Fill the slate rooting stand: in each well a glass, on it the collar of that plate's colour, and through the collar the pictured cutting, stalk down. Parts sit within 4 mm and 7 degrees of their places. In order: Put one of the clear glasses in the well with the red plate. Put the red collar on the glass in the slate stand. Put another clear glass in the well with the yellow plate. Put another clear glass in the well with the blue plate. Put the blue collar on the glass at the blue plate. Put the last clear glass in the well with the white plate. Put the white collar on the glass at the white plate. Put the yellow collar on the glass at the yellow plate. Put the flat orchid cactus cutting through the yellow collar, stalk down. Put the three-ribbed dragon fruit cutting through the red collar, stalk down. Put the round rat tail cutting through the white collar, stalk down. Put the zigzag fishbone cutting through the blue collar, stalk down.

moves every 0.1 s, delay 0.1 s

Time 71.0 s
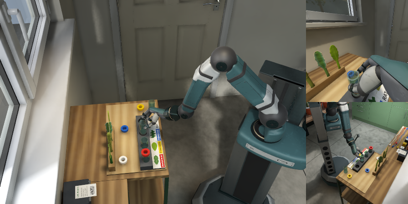C546 R491814508434566465453499588017t515525624i515570625m507544564e569699493

R500514500
R500515500
R500512500
R500506500
hold
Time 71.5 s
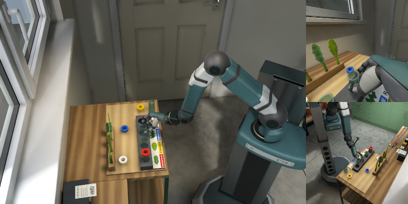C546 R490821508433566465453498588017t515525624i515570625m507544564e564705495

hold
R500501500t500506499i501494499
R500502500t499500500i500499500
R500501500t500498500i500502500
R501499501500500500500t500496500i500504500
R507491504500501500500t500489500i500510500m500499503
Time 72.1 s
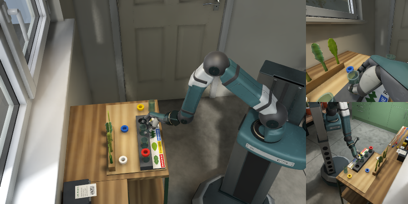C546 R490822508433566465453498588020t515523624i515572625m507544564e563705495

R513482507500502500500t500487500i500511500m500499506
R513476511500503500500t500490500i500507500m500499507
R507475515501503499500t500496500m500500506
R492478520501502497500m500500505
R477484523502500494500
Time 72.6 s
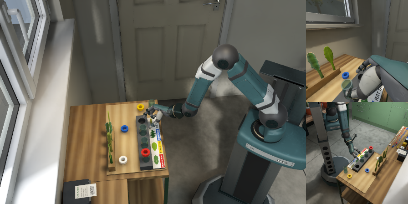C546 R495811514433567469456498590037t515511625i515582625m507543571e571697495

R464497523503498493500
R457511520503497492500
R459525512503496493500
R467533505502496495500
R478530500501497497500
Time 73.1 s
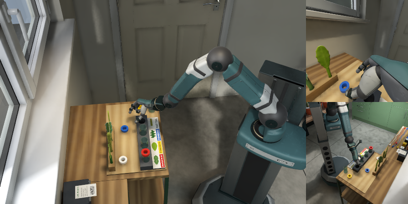C546 R475816523443576469452500588036t515511625i515582625m507543574e567702498

R487522497501498499500
R495512498
hold
hold
hold
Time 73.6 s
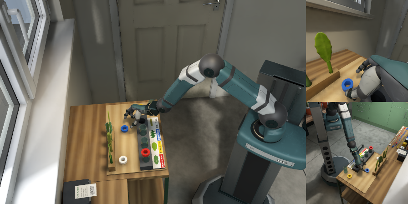C546 R471824522445578468450500586036t515511625i515582625m507543574e560711499

R497506498500500500500t500502500i501498500
R493513495500499500500t500506500i501494500m500500499
R491518494t500502500i501498500m499500500
R491518494500499500500t500507499i500494499m500500499
R493515495500499500500t500499500i500501500m500500501
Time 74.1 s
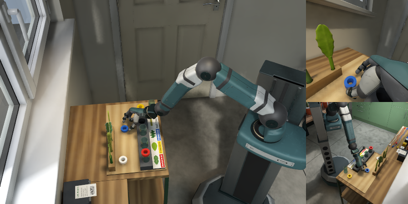C546 R468830520446578467448500586031t515515625i516579625m506543573e558715499

R494512496500499500500
R496506498
hold
hold
hold
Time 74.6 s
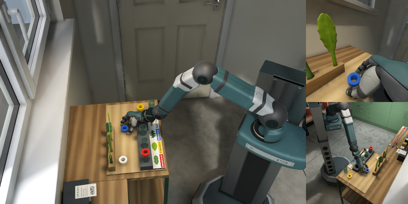C546 R466834519446578466447500585032t515514625i515579625m506543574e555720499

hold
hold
hold
R500499501
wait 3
Rt500510500i500490500
Rt500504500i500496500m500500499
Rt500504500i500496500m499500500
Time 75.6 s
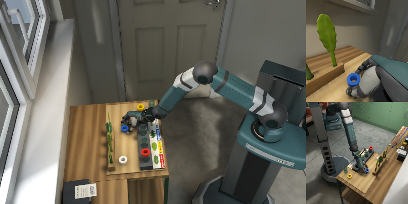C546 R466834519446578467447500585026t515518625i515575626m506543574e555720499

Rt500504500i500495500
hold
Rt500505500
Rt500504499i500496499m501500500
Rt501508498i501492498m501500497
Rt501512497i501488497
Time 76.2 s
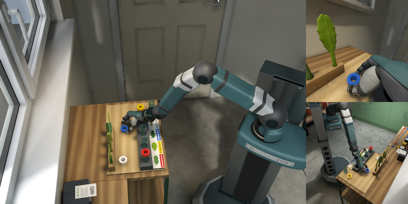C546 R466834519446578467447500585022t515521625i515572626m506543574e555720499

Rm500500497
R500494500t501513497i501488497m500500497
R500484500m500500497
R502473499m500500497
R504465498
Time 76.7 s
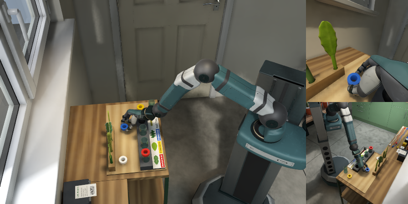C546 R466829519446578467447500585020t515522624i515571625m507543569e556718499

R509460495t500512498m500500497
R518461492
R528467488500499500500
R537476485t501512498m500501497
R540486483500499500500
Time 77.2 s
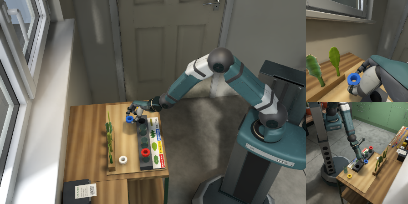C546 R476810515446577467447500585020t515522624i515571625m507543566e567701495

R536493483
R527501486
R515509490500499499500
R506510495
hold
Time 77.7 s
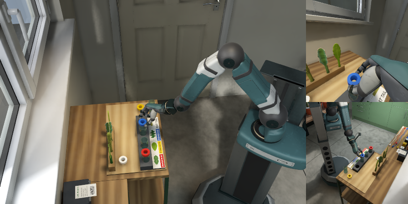C546 R490809509447578466446500584021t515522624i515571625m507544563e575693492

R501501499
hold
hold
R499506499499501500500
R500511499498501500500
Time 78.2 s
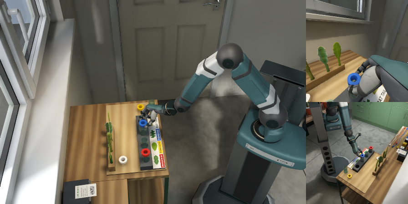C546 R490810509447578466446500584021t515522624i515571625m507544563e574693492

R500512499
R500510500
hold
R500502500
hold
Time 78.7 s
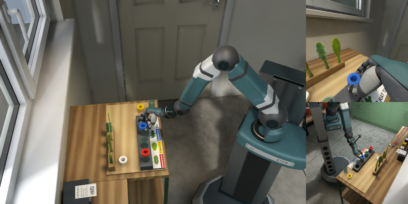C546 R490815508447577465447501585021t515522624i515571625m507544563e571696493

hold
Rt501509498i501491498
R500501500t500503500i500497500
Rt500499500i500501500
R501499501t500497500i500503500
R505491503500501500500t500495500i500505500
R509482507500503500500t500491500i500510500m500499505
R515479516499505501500t500493500i500508500m500499507
R518481525499507502500t500496500i500504500m500499507
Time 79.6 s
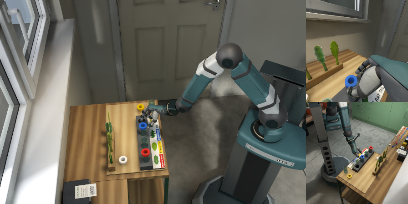C546 R492812510446577466448502585029t515516625i515577625m507544564e574694493

R518491535499509502500i500501500m500500506
R518500544499511503500
R519505548499512503500m500501503
R520506549499513504500
R520505549500513504500
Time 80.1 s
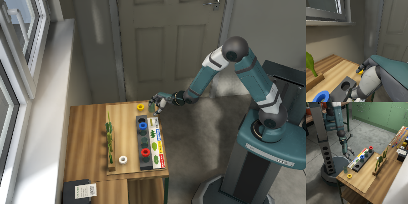C546 R503808532436573476467501594035t515512625i515581625m507543573e580691499

R519505548500512504500
R516506543500510503500
R511508534500508502500
R503511522
R497513511500502501500
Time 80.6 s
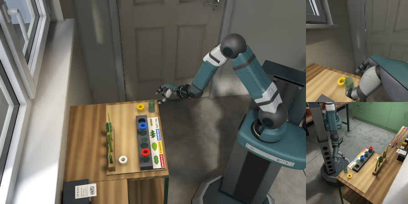C546 R509811553429569488484500599035t515512625i515581625m507544574e581695510

R496509504
hold
hold
hold
R495505499501499500500t500504500i500496500
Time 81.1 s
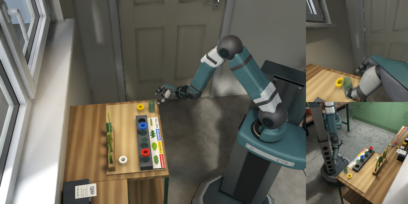C546 R508814555428569489485500599035t515512625i515581625m507544574e578699513

R490512498501498500500
R487516498500498500500
R488516498500498500500t500504500i500496500
R490513498t500499500i500499500
R492510498500499500500t500501500
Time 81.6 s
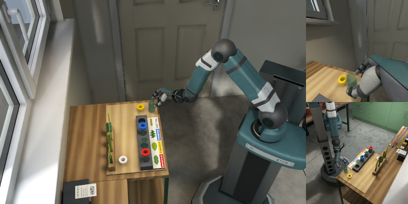C546 R503820554429569487482500598029t515516625i515577625m507544574e574704514

R495506499t500499500i500501500
hold
hold
hold
Rt500511500i500495500
hold
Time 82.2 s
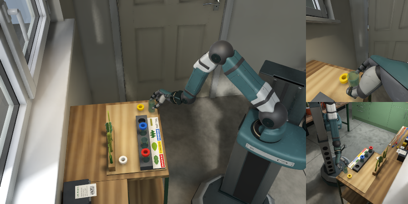C546 R501823554429569487481500598029t515516625i515577625m507544574e572707515

Rt500505500i500495500
Rt500504500i500495500
Rt500502499i500497499
Rt501508498i501494499m500500498
Rt501513497i501490498m500500497
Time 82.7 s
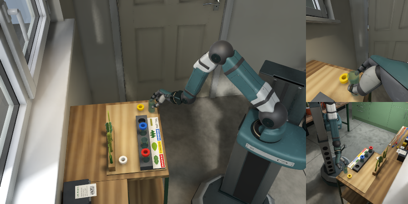C546 R501823554429569487481500598019t515524625i515572625m507544574e572707515

hold
R500494499i501489498m500500497
R500484499i501488498m500500497
R497476494500499500500m500500497
R493472485500497500500m500500497
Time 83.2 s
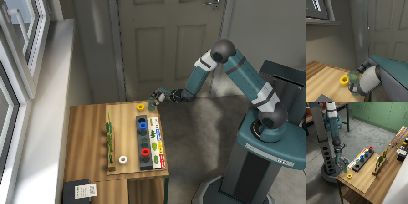C546 R501820553429569486481500598017t515526624i515572625m507544570e573705514

R486476474500494499500
R480484464500492500500m500500497
R478492459500491500500
R478496459500491500500m500500497
R482500467500493500500
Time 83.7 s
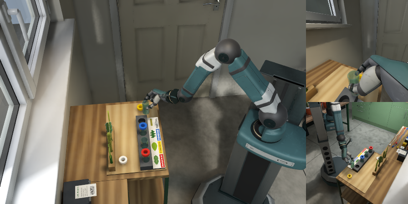C546 R492810537431569477469500595017t515526624i514571625m507544565e575697504

R489506478500495500500
R494508488m500501499
R497505495
hold
hold
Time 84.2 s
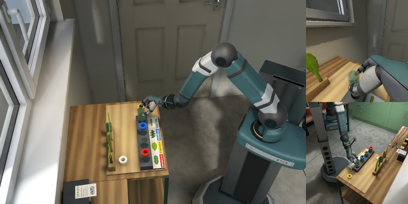C546 R488812528433569473463500593018t515526624i514571625m507545563e571699501

R500499500500500500500
R501501499
R501504498502499501500
R501506498503499502500
R501508499
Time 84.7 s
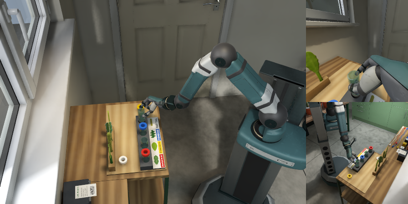C546 R488813528433569473462499593018t515526624i514571625m507545563e571700501

R501510500501500501500
R500512500
R500513500
R500514500
R501510500
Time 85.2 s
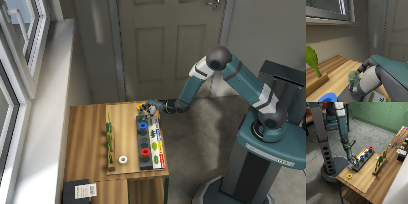C546 R489819528432568474461496592018t515526624i514571625m507545563e567704502

R501505500
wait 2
R500501500t500506499i501494499
Rt499500500i500499500
Rt500498500i500502500
R501498500t500496500i500504500
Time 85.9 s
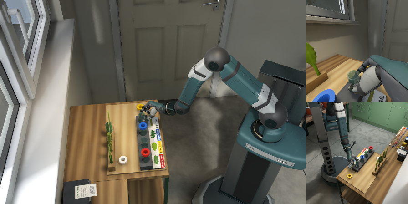C546 R489821528432568474462496592018t515525624i515572625m507545563e565706503

R507490502500501500500t500488500i500510500m500499503
R513481503t500487500i500512500m500499507
R514475497500500499500t500490500i500507500m500498507
R511474488500498498500t500496500m500499507
R502476473500495496500m500500505
